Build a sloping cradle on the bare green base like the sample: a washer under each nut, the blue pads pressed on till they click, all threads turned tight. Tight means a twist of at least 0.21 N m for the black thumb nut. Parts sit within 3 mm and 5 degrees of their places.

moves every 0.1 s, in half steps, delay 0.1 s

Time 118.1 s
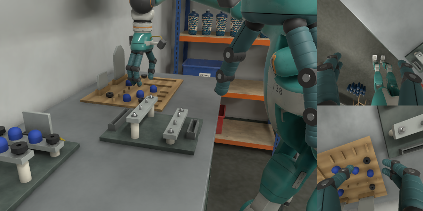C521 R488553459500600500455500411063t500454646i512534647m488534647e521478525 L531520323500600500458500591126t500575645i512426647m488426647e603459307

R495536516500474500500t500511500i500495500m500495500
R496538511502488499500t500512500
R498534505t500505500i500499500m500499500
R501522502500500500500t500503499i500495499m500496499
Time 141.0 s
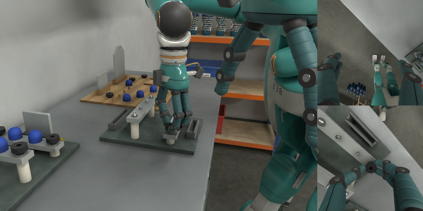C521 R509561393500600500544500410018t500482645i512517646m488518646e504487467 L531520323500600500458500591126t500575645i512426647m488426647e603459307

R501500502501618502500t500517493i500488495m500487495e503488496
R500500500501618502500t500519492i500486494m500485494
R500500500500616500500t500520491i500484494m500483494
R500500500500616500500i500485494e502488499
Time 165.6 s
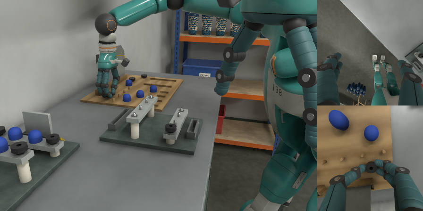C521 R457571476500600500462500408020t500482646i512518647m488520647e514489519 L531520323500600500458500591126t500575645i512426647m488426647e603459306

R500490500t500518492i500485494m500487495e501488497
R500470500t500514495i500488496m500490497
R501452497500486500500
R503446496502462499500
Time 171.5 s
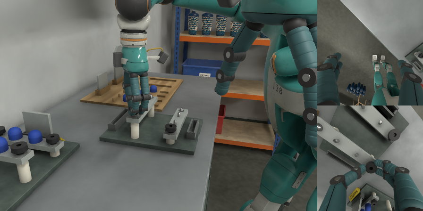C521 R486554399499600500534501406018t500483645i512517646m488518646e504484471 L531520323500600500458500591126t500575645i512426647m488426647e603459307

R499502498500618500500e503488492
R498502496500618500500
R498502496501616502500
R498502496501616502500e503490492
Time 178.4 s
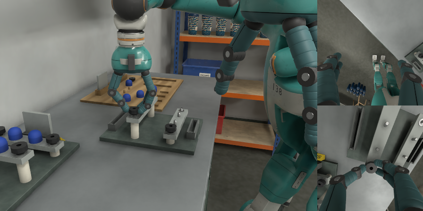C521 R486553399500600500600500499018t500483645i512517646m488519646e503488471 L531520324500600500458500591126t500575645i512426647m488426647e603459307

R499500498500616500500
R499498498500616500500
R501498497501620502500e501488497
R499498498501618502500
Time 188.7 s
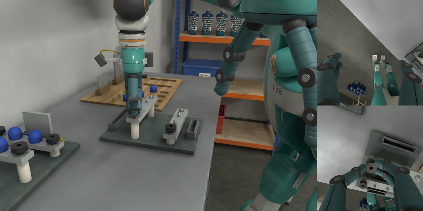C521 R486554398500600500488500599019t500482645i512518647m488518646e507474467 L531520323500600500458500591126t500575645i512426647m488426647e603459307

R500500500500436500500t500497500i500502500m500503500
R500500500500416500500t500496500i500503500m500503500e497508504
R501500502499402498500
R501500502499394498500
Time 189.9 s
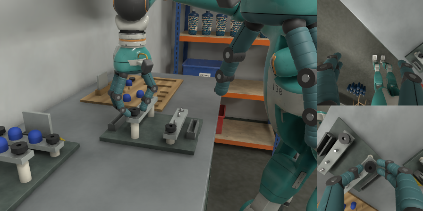C521 R486554399500600500422500438030t500476645i512523647m488524647e504482470 L531520323500600500458500591126t500575645i512426647m488426647e603459307

R498500501500390500500
R500502500500390500500e498510501
R499498498499390498500
R497500499499392498500
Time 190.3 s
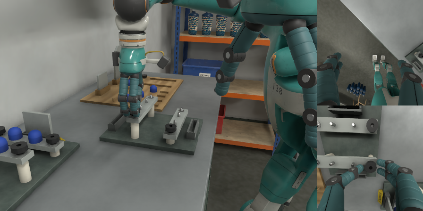C521 R486554399500600500494500400030t500476645i512523647m488524647e504484471 L531520323500600500458500591126t500575645i512426647m488426647e603458307

R498504501500390500500e497508499
R497500499498388501500
R499498498500390500500
R499498498500392500500e499506498
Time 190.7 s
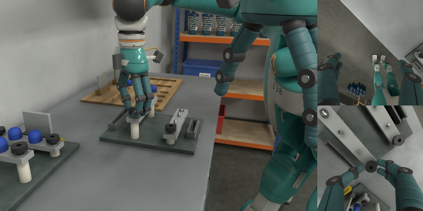C521 R486554399500600500570500429030t500476645i512523647m488524647e503486471 L531520323500600500458500591126t500575645i512426647m488426647e603459307

R501500497500390500500
R499500498499390498500
R499502498499390498500e499506498
R499500498500390500500
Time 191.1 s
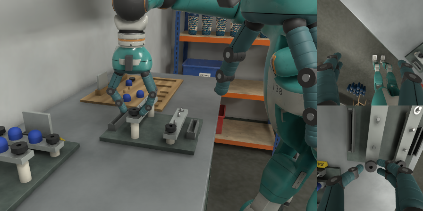C521 R486554398501600500600499503030t500476645i512523647m488524647e503488471 L531520323500600500458500591126t500575645i512426647m488426647e603459307

R502500499500390500500
R502500499500394500500
R502500499500412500500e500502500
R502500499500436500500
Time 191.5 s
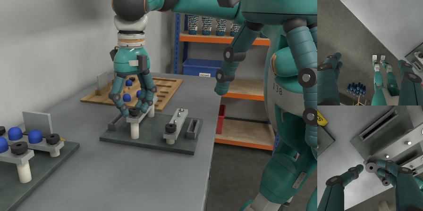C521 R486554398500600500565500576030t500476645i512523647m488524647e503490471 L531520323500600500458500591126t500575645i512426647m488426647e603459307

R499500498500466500500
hold
R500500500
hold
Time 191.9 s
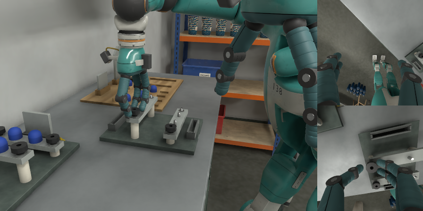C521 R486554398500600500540500592030t500476645i512523647m488524647e503490471 L531520323500600500458500591126t500575645i512426647m488426647e603459307

Rt500503500i500495500m500496500
Rt500504500i500494500m500495500
Rt500504500m500495500
Rt500504501i500499500m500495500
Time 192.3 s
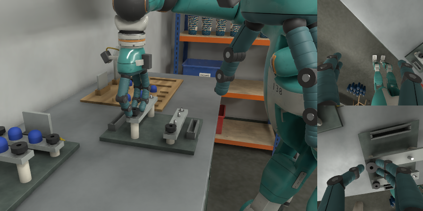C521 R486554398500600500540500592025t500479645i512520647m488521647e503490471 L531520323500600500458500591126t500575645i512426647m488426647e603459307

Rt500504500m500499500
Rt500504500m500500499
Rt500507497i500492497m500493497
Rt500514494i500485495m500486495
R500500500500504500500t500516493i500483494m500484495
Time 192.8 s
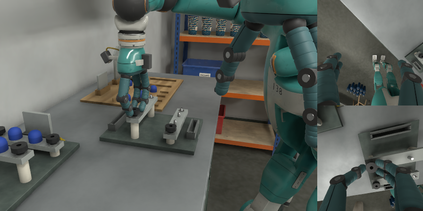C521 R486554398500600500540500592020t500483645i512519647m488520646e503490471 L531520323500600500458500591126t500575645i512426647m488426647e603459307

R500498500500526500500t500512495i500487496m500487496
R498498501500556500500
R498500501500586500500e501490502
R498500501500606500500
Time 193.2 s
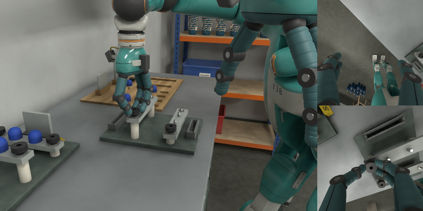C521 R486554398501600500565499576018t500483645i512518647m488518646e503490471 L531520323500600500458500591126t500575645i512426647m488426647e603459307

R498498501501616502500
R498500501501616502500t500514494i500487495e503490501
R500500500501618502500t500516493i500485495m500486495
R500498500500618500500t500518492i500484494m500485495
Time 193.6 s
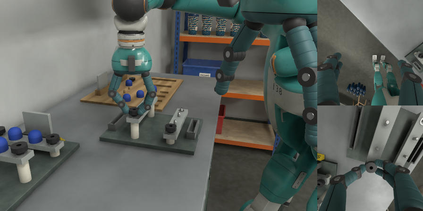C521 R486554399500600500600500500018t500483645i512518647m488518646e503488471 L531520323500600500458500591126t500575645i512426647m488426647e603459307

R500500500500618500500t500519491i500483493m500484494e501490502
R500500500501618502500
R502498499501618502500
R502498499500616500500e503486501
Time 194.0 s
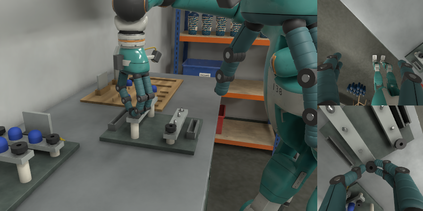C521 R486554399500600500562500422018t500483645i512517646m488517646e503486471 L531520323500600500458500591126t500575645i512426647m488426647e603459307

R502500499500618500500
R502498499501618502500
R501498497501616502500e504488498
R501500497501616502500t500517492i500486495m500487495
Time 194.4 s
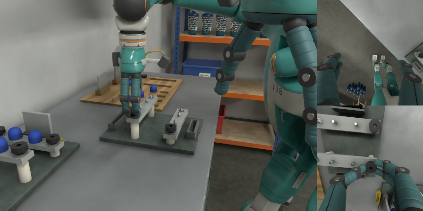C521 R486554399500600500479500402018t500482645i512517646m488517646e504484471 L531520323500600500458500591126t500575645i512426647m488426647e603459307

R501500497500618500500t500514494i500489497m500489497e504484496
R501498497500618500500t500517493i500487496m500488496
R501500497501618502500t500515493i500488496m500489496
R501500497501616502500t500514494i500490496m500490496e504486494
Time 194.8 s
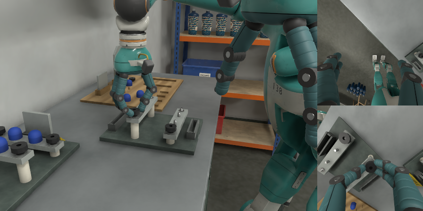C521 R487554399500600500410500455018t500482645i512517647m488517646e504481470 L531520323500600500458500591126t500575645i512426647m488426647e603458307

R499500498500616500500t500516493i500488496m500488496
R498500496500618500500t500514494i500489496m500490496e505484493
R498498496500618500500i500490496
R498500496500618500500t500516493i500488496m500488496
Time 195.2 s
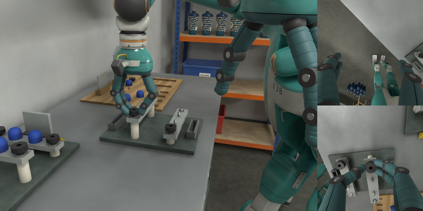C521 R487554398500600500409500541018t500482645i512517647m488517646e505478469 L531520323500600500458500591126t500575645i512426647m488426647e603458307

R498500496500616500500t500518492i500486495m500486495e504484491
R499498498501612502500t500520491i500485494m500485494
R499498498501592502500
R499498498500564500500t500519491
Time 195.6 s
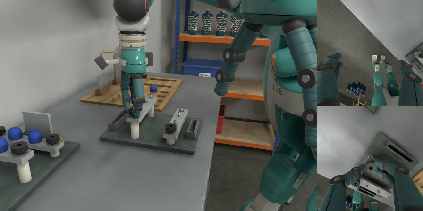C521 R486554398500600500471500596018t500483645i512517646m488518646e506475467 L531520323500600500458500591126t500575645i512426647m488426647e603459307

R499498498500532500500t500517493i500486495m500486495
R499498498500510500500t500519491i500484494m500485494
hold
hold
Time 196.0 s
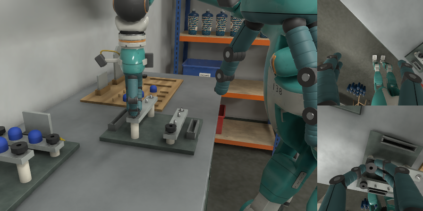C521 R486554398500600500493500600018t500483645i512517647m488518646e506474467 L531520323500600500458500591126t500575645i512426647m488426647e603459307

R499498498500494500500t500510496i500492497m500492497
R499498498500484500500t500499500i500499500m500499500
R499498498500470500500t500498500i500501500m500501500e501498497
R500500500500456500500t500497500i500502500m500502500
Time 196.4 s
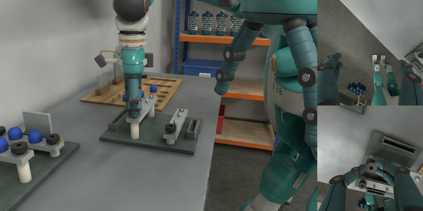C521 R486554398500600500485500599020t500482645i512519647m488519647e506475467 L531520323500600500458500591126t500575645i512426647m488426647e603459307

R502500499497434499500t500497500i500503500m500503500
R500500500499414498500t500497500i500503500m500503500
R501502502500400500500i500502499m500503499e496512504
R501502502500394500500
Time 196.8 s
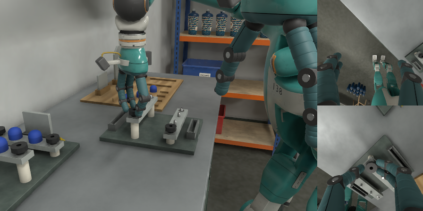C521 R486554398500600500436500577027t500478645i512522647m488522647e506476468 L531520323500600500458500591126t500575645i512426647m488426647e603459307

R501500502500392500500t500499500i500501500m500501500
R501500502499390498500t500498500i500501500e497510508
R499500503499390498500
R499500503500388500500
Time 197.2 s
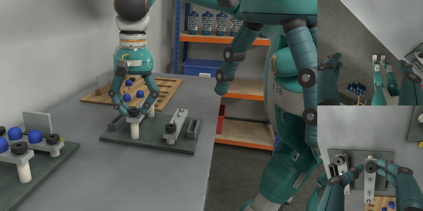C521 R487554398500600500400500505030t500477645i512523647m488524646e505479469 L531520323500600500458500591126t500575645i512426647m488426647e603459307

R501500502500390500500t500499501e497512508
R501500502499388498500
R498500501499390498500e498508505
R496500502500390500500
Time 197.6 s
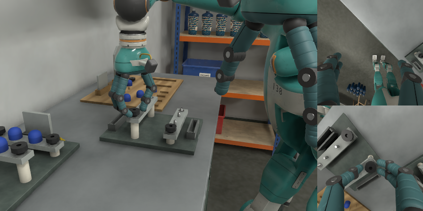C521 R487554399501600500430500429031t500475646i512523647m488524646e504482470 L531520323500600500458500591126t500575645i512426647m488426647e603459307

R498500501500390500500
R500500500500388500500e499510503
R497500499500388500500
R499500498499390498500
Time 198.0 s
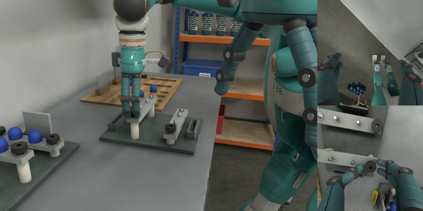C521 R486554399500600500507500400031t500475646i512523647m488524646e504484471 L531520323500600500458500591126t500575645i512426647m488426647e603459307

R500504500499390498500e498508501
R497498499500390500500
R497498499500390500500
R499502498499390498500e498508501
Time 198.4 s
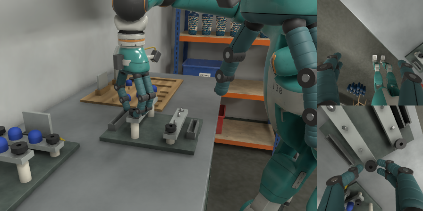C521 R486554398500600500578500438031t500475646i512523647m488524646e503486471 L531520323500600500458500591126t500575645i512426647m488426647e603458307

R499500498499388498500
R499498498500390500500
R501498497498390501500e500504500
R502502499498392501500
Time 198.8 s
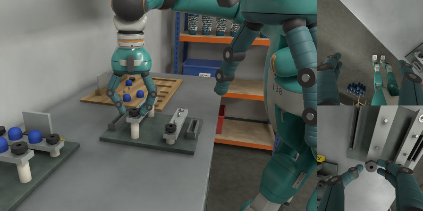C521 R486554398500600500598500518031t500475646i512523647m488524646e503488471 L531520323500600500458500591126t500575645i512426647m488426647e603459307

R500502500500414500500
R500502500502438499500
R499498498500468500500
hold
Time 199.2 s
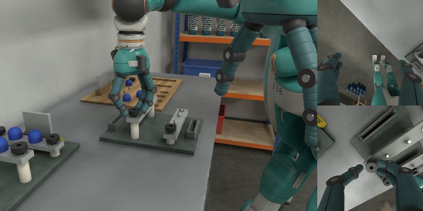C521 R486554398500600500573500569031t500475646i512523647m488524646e503490471 L531520323500600500458500591126t500575645i512426647m488426647e603459307

R500500500500498500500
hold
hold
Rt500505500i500496500m500496500
Rt500506500i500495500m500495500
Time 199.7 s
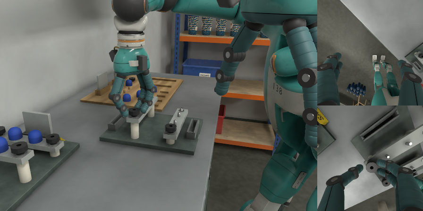C521 R486554398500600500571500570031t500475646i512523647m488524646e503490471 L531520323500600500458500591126t500575645i512426647m488426647e603458307

Rt500506500
Rt500506500i500498500m500495500
R500500500t500504498i500497499m500497499
Rt500514494i500488496m500489496
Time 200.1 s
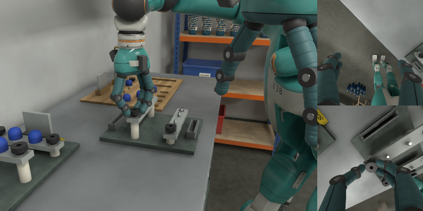C521 R486554398500600500571500570021t500482646i512520647m488520647e503490471 L531520323500600500458500591126t500575645i512426647m488426647e603458307

R500500500500504500500t500524487i500480492m500481492
R500500500500528500500t500525486i500479491m500479491
R500498500500554500500t500526486i500478491m500478491e500490500
R500498500500580500500t500527486i500477491m500478491
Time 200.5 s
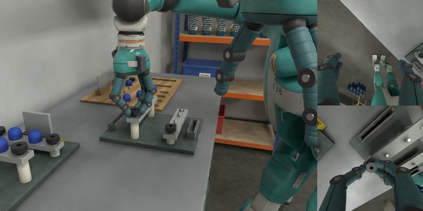C521 R486554398500600500581499559017t500484644i512518646m488518646e503490471 L531520323500600500458500591126t500575645i512426647m488426647e603458307

R501498502500600500500t500527485i500477490m500477490
R501498502501606502500e503490501
R501498502501608502500
R502498499501610502500e503488501
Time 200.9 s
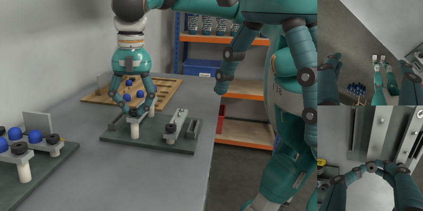C521 R486554399500600500599500489017t500484644i512518646m488518646e503488471 L531520323500600500458500591126t500575645i512426647m488426647e603459307

R502498499500608500500
R502498499500594500500
R502498499500578500500e502490499
R501498497501562502500
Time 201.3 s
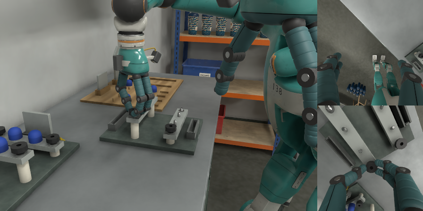C521 R486555399501600500565500424017t500484644i512518646m488518646e503487471 L531520324500600500458500591126t500575645i512426647m488426647e603459307

R501498497501550502500
R501498497498546501500
R501498497498546501500
R501498497500546500500
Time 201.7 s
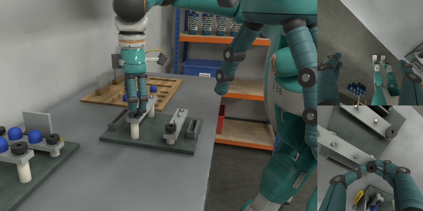C521 R486555399501600500530499405017t500484644i512518646m488518646e503486471 L531520323500600500458500591126t500575645i512426647m488426647e603459307

R500498496501544502500e502490495
R500498496501544502500
R500498496500546500500
R500498496500546500500
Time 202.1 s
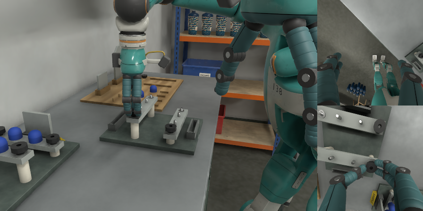C521 R486555399500600500496500400017t500484644i512518646m488517646e504484471 L531520323500600500458500591126t500575645i512426647m488426647e603459307

R500498496500544500500
R500498496500544500500
R498498496500546500500e503490496
R498498496501546502500
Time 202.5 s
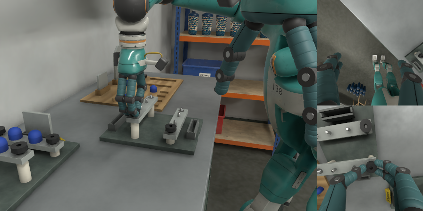C521 R487555399501600500462500407017t500483644i512517646m488517646e504484471 L531520323500600500458500591126t500575645i512426647m488426647e603459307

R498498496501544502500
R498498496500544500500
R498498496500546500500
R498498496500546500500
